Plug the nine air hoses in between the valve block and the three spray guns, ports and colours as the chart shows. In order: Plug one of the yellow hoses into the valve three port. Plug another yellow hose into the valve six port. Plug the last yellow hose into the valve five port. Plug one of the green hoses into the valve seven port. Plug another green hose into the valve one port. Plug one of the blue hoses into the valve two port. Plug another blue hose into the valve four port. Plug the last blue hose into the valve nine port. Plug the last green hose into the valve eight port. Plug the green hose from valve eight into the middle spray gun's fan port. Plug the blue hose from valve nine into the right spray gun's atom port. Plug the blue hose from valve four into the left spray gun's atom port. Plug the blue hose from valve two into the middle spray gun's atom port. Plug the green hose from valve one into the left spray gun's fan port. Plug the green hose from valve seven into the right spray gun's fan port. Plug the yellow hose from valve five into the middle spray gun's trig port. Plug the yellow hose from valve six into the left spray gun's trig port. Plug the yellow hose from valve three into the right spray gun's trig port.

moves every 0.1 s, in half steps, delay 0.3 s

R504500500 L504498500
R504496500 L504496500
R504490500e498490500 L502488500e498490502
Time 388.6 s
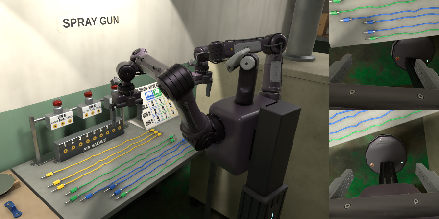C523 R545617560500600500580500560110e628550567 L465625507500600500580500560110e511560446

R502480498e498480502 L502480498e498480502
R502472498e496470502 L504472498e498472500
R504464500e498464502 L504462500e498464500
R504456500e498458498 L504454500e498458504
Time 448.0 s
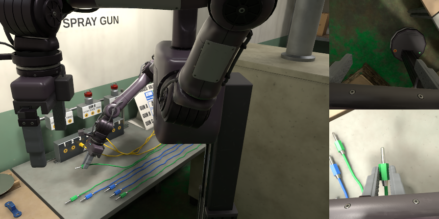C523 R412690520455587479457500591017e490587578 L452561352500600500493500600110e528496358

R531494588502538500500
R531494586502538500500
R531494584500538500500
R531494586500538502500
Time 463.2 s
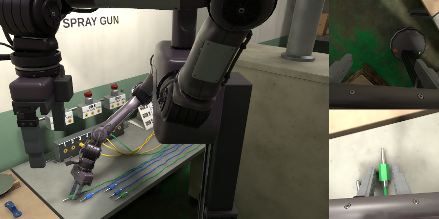C523 R405707486462587467435501576028e480611557 L452561352500600500493500600110e529496358

hold
hold
hold
hold
hold
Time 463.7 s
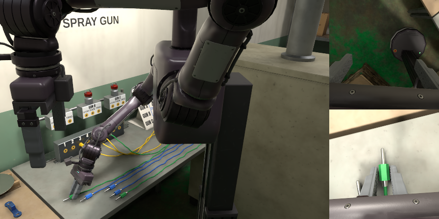C523 R405707486463587467435501576018e480611556 L452561352500600500493500600110e529496358

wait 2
R502484502
R502464502
R504444506500504500500
R506432514500510500500
R504438528500520500500
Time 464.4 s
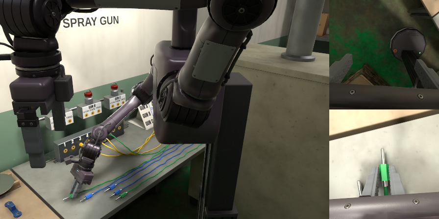C523 R405705486462587467435501576017e480610557 L452561352500600500493500600110e529496358

R498454540500530500500e512476526
R492474546500536500500e510484518
R486488548500536500500e510492512
R486494550500536500500
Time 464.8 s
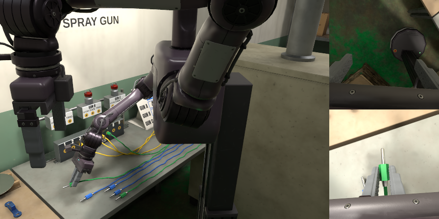C523 R406692490459587472444501583017e483606563 L452561352500600500493500600110e529496358

R486494550500536502500
R488494550500534500500
R488494550500534500500
R488494550502536500500
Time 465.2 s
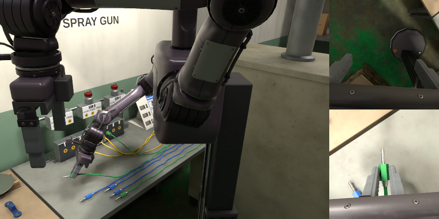C523 R403689500453587482466501594017e485603567 L452561352500600500493500600110e528496358

R488496550502536500500
R488494550500536500500
R488494550500536500500
R490494550500536500500
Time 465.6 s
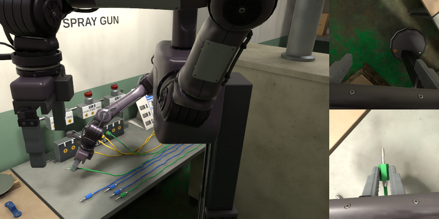C523 R401689511450587496492500600017e487602568 L452561352500600500493500600110e529496358

R490494548500534500500
R490494548502534500500e494506494
R490494550502536500500
R490494550500536500500
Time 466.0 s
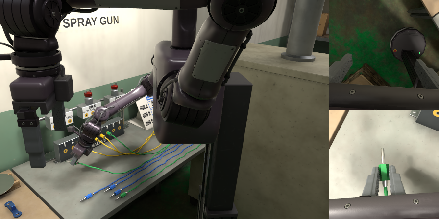C523 R397687523452587511523501597017e488604567 L452561352500600500493500600110e528496358

R490496548500536500500
R486500552500534500500
R482508552500530500500
R474520548500522500500
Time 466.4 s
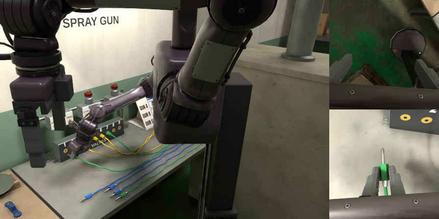C523 R395687534456587524548500588017e488605566 L452561352500600500493500600110e528496358

R468530540500512502500
R472528530
R482520518
R494510508502500500500
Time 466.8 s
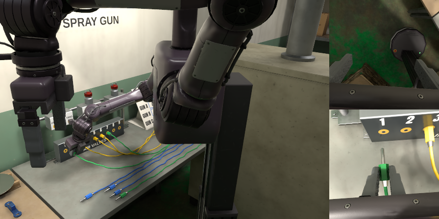C523 R390690545462587532565500576017e486609562 L452561352500600500493500600110e529496358

hold
R502498500500500500500
R502498500
hold
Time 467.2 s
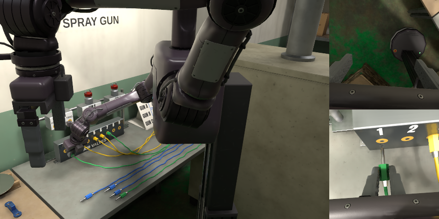C523 R386694549462587533565500576017e483609560 L452561352500600500493500600110e529496358

R498498502
R494498506
R494498508
R494498508
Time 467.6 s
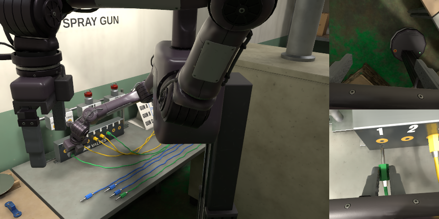C523 R386694549462587533565500576017e483609560 L452561352500600500493500600110e529496358

R492498508
R492498510
R490498510
R488498512
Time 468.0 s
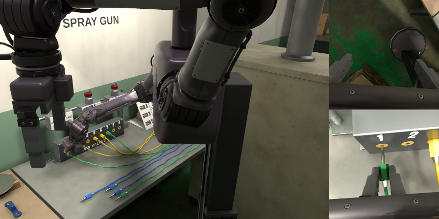C523 R384694550462587532565500576017e482609559 L452561352500600500493500600110e529496358

R486498514
R484498514
R480498518
R478498520
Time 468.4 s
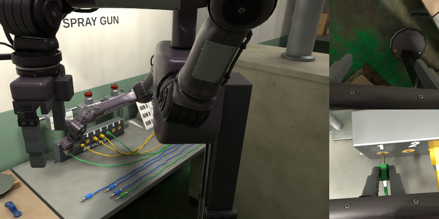C523 R382694552462587532565500576017e480609558 L452561352500600500493500600110e529496358

R476498522
R470498526
R472498526
R480498518e486490500
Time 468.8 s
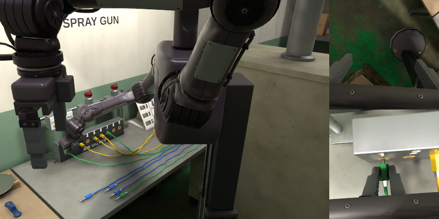C523 R380694554463587532565499576017e478609557 L453561352500600500493500600110e528496358

R480498520
hold
R486498514
R494498508
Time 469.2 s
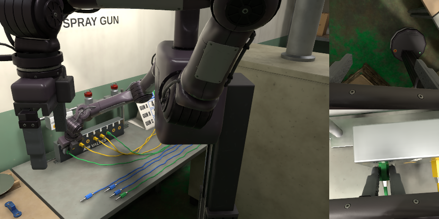C523 R378694556464588532565499576017e475609556 L453561351500600500493500600110e528496358

R500498502
R506498498
R508498496
hold
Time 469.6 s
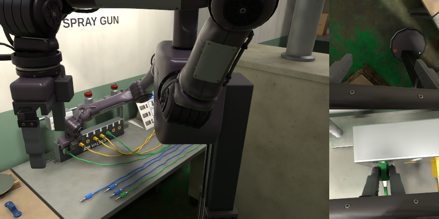C523 R378694556463587532565499576017e476608557 L452561352500600500493500600110e528496358

hold
hold
R504496498
hold
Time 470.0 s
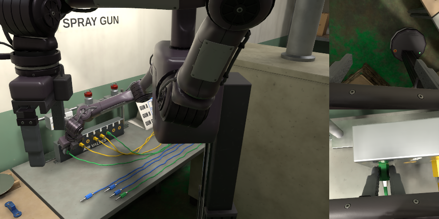C523 R378694556462587532565500576017e477608558 L452561353500600500493500600110e529496358

hold
hold
R504496498500500500512
hold
hold
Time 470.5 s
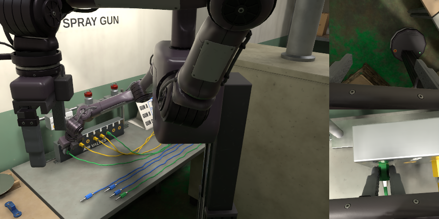C523 R378694556462587532565500576017e477608558 L452561352500600500493500600110e529496358

hold
hold
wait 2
R510490494
R522478484
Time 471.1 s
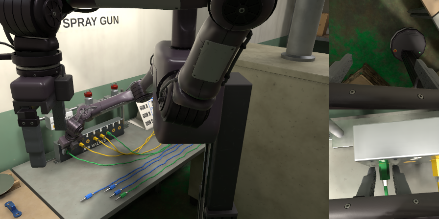C523 R378694555462587532565500576029e477608558 L452561352500600500493500600110e529496358

R534464474
R542454466500498500500
R548460456500486500500
R548472450500474500500
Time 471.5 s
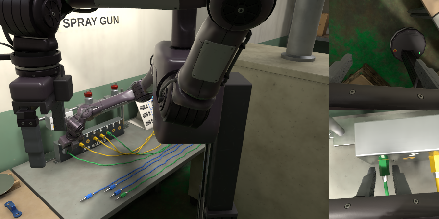C523 R380692554462587532565500576029e479608559 L452561352500600500493500600110e529496358

R542488452500468500500
R534498456500464500500
R532502458500464500500
R534504458500464500500
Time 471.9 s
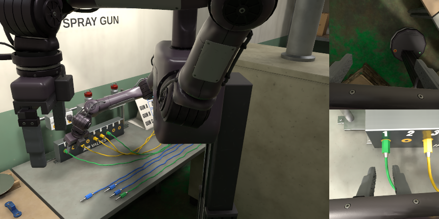C523 R390684544459587528557500582029e487606565 L452561352500600500493500600110e529496358

R534502458500464500500
R534502458500464500500
R534502458498464500500e504478516
R536502458500464500500e502478514
